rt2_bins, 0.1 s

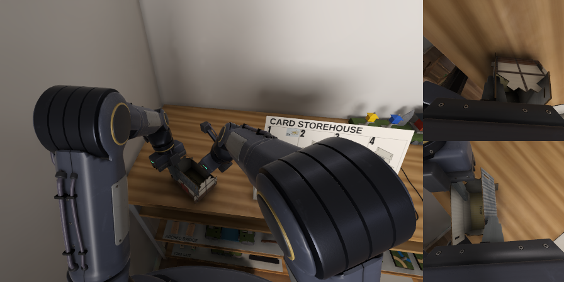R 450 63 112, 27 34 -90, 79 -61 0, 0. L 435 175 60, -19 -23 -96, 79 -61 -1, 2. Base. Camera 53 9 653, 69 7 -72, 11 -99 0

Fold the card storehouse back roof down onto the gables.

0 125 130 126 128 128 128 255 128 128 128 128 128 128 255 128 128 128
